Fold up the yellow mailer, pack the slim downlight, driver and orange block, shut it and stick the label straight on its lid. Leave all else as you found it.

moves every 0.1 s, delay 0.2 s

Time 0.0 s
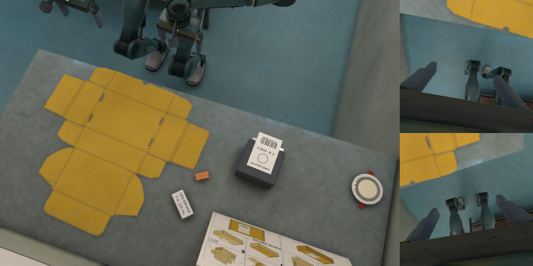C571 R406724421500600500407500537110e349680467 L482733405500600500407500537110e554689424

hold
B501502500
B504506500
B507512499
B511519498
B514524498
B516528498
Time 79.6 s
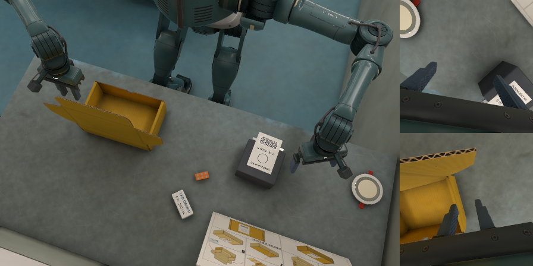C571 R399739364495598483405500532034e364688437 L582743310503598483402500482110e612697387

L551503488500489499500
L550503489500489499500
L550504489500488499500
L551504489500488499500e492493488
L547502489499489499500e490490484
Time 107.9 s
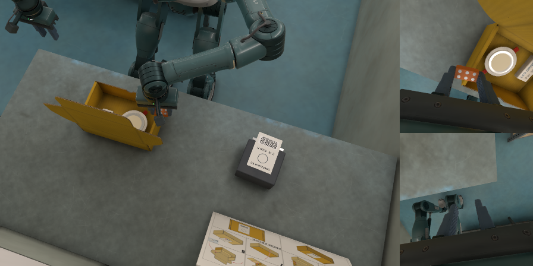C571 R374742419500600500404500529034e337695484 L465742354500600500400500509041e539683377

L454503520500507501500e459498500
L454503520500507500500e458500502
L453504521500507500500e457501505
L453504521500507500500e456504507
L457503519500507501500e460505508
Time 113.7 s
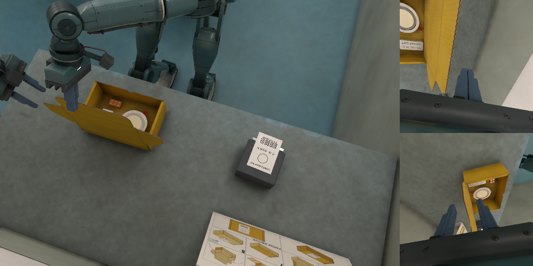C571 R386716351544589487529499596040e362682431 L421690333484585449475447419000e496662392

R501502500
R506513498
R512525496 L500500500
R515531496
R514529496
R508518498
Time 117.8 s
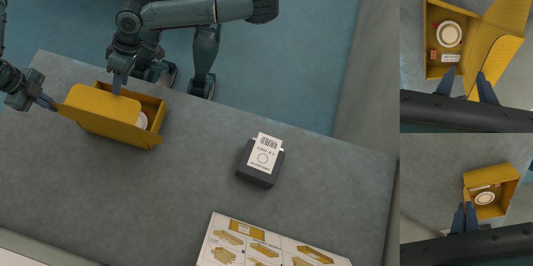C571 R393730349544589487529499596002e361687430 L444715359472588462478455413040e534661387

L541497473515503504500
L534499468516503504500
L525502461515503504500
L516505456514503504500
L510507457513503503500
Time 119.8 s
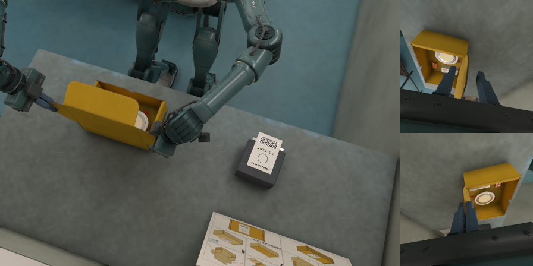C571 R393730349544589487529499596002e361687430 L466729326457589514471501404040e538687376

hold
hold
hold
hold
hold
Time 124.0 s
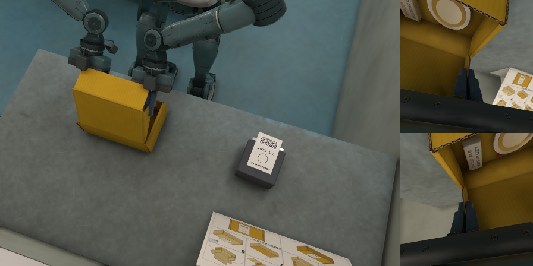C571 R410735363473563427592495461002e372661436 L459735347482563424598505481002e534662386

hold
hold
hold
R499502501500501500500 L501500500500500500515
hold
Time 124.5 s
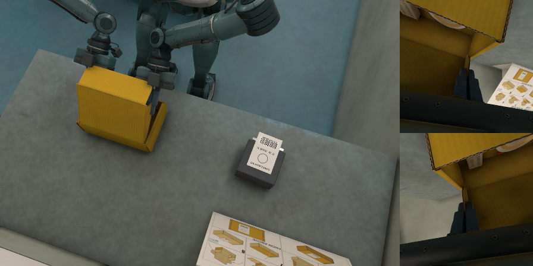C571 R411738365470551420592494462002e373663432 L460738349480551417598506480002e531665383

hold
hold
hold
hold
R499501501501498501500e494503502 L501498506
R497501502502493504500e485507507 L505493516
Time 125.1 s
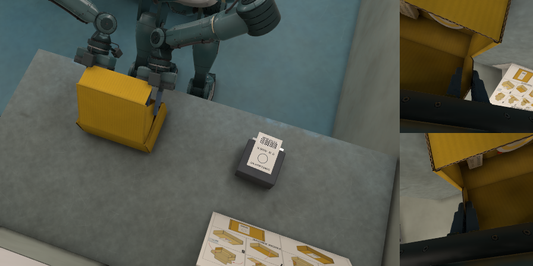C571 R411738365470551419592494461002e373664432 L460738349480551417598506480018e531665383

R496501502503492505500 L508489524500501500500
Re491505504 L508488526500501499500
R500501501501499500500 L511489518501504497500
L514491505503509493500
L517493496505513491500e548502512
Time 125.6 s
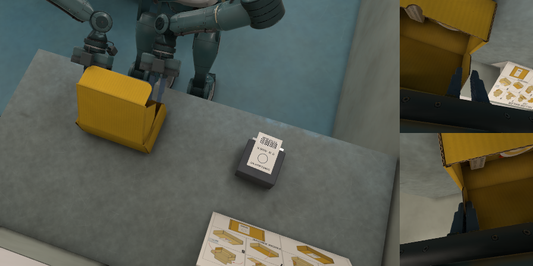C571 R409738365473551418595500469002e369666434 L463734358479551417598506479017e533662386

L518493494506514490500e553511511
L518493494505514490540e550515512
L517492494505515490540e545515514
L517492494505515490540e540516515
L517492494504515491540e533516515
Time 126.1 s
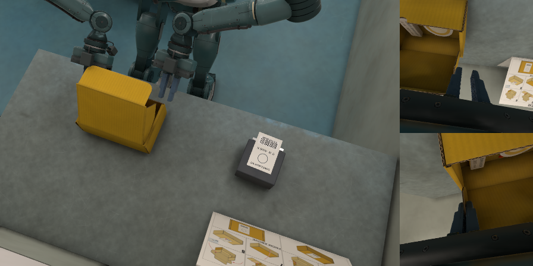C571 R409738365474551418595500469002e368666434 L472729358471562427591494458019e556664392

L514492494504514491540e526514512
L510491494505514490540e516512507
L504490494505515489540e507506502
L499489494505515490540
L493487495505515490537
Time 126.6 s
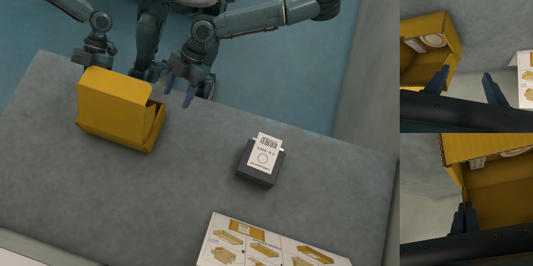C571 R410738365474551418595500469002e368666434 L480724354465575444572484433068e572672399

L487485495504515490500
L483485495504514490500
L482485495505514490500
L482485496505515490500
L482488497505515490500
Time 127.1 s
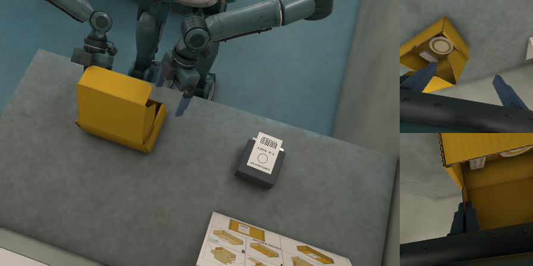C571 R410738365474551418595500469002e368666434 L475717352466585459550480416109e566668396

R500501500 L481492499505514490500
L482496501504514490500
L482499502504515491500
L483501503505514491500
L482503504505514490500e468496493
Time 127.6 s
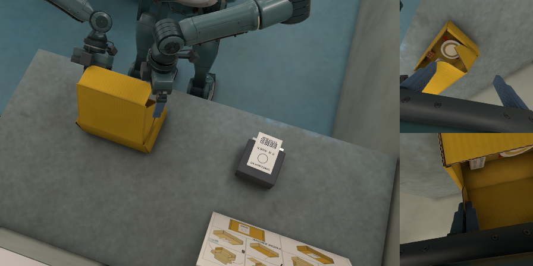C571 R410738365474551418595500469002e368666434 L464712351475594478518482403110e550663390

L482504505505514490500
L482504505504514490500
L483504505504514491500
L482504505505514491500
L482504504505514490500
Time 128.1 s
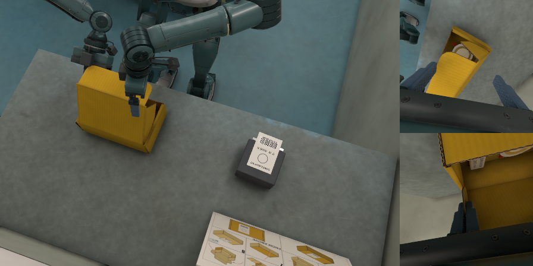C571 R410738365474551418595500469002e368666434 L455713353489599492489491401110e533663385

L487510505504511492500
L495520507502506496500
L502527507
L503529508
L502522506
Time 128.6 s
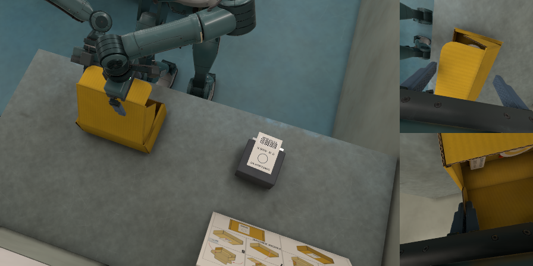C571 R409738365474551418595500469002e368666434 L449720357500600500470500405110e519666383

L501511503
hold
hold
R501503501497503499500 L500501499500502500500
R501505502495506500515 L500503499500504500500
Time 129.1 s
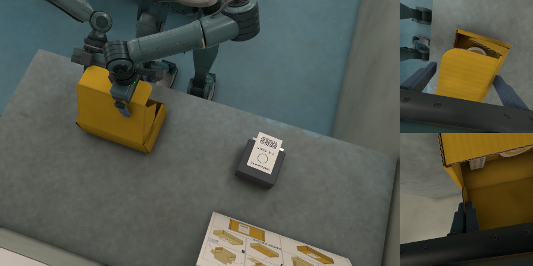C571 R410738365474551418595500469002e368666434 L450727359500600500470500404110e521668381

R501504501496504500500
hold
hold
R501499502
R504495511500502499500
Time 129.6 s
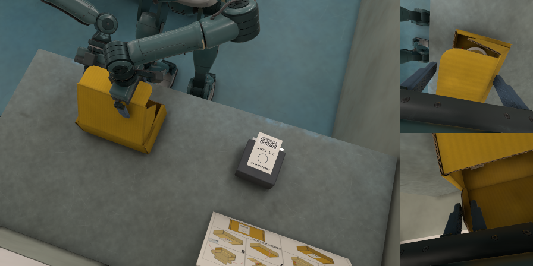C571 R410740366469546417593498464017e370669431 L449728358500600500467500406110e521669381

R508492521500504498500e506492501
R510490525499504498500e508490501 Le500497501
R509490524500502498483e503492503
R502495516505496498500e490493514
R494501507510490499500 L500501501501500500500
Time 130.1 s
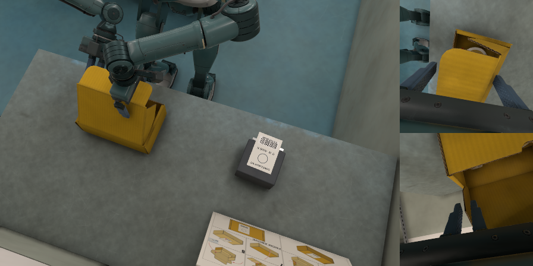C571 R413736374467547418592495460017e372666431 L450728358500600500467500406110e521669381

R490504503513487499500 L501501504505500499500
R490503502513486499500e468504535 L503502508509500497500
R492503502513485499500e467514533 L503504509510500496500
R494507502513486499500e471521525 L503505509510501496490
R498518500509490499500 L503505508509500497500
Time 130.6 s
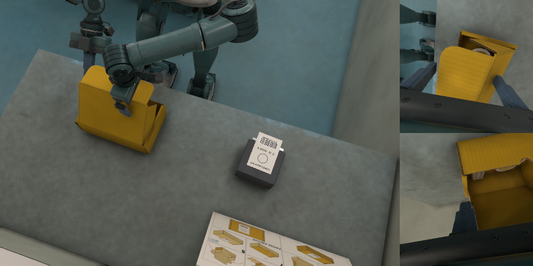C571 R410737378484563424598499479000e361664444 L450728360503600508467508406110e520669381

R502528498505494500500 L502504505507500498482
R504526499502497500500 L500504501505500498500
R503518500 L499504499502500499497
R501512500 L499504498499500500500
R500508499 L499504496497500501500
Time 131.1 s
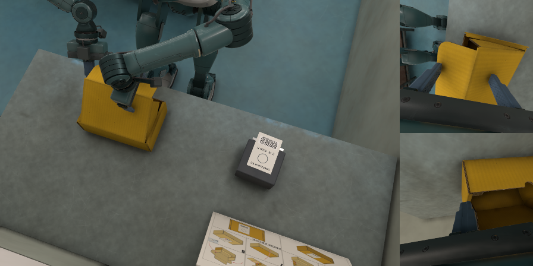C571 R410747378495572431600500492000e353674447 L451730362507598519468520408090e517672380

R500506499 L499505496494500502500
L499505497491500504494
L499505498488500505500
L499506497486500505492
L499507495484500505500
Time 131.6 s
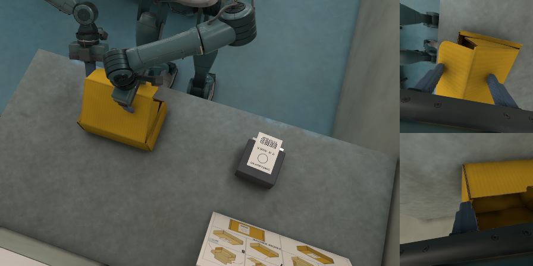C571 R410748378495571430600500492000e353676446 L450732361502600508467508406084e520672380

L499507495484500505490
L498506495484500506492
L498507495484500506490e508488507
L498506494483500506493
L498505495484501506486
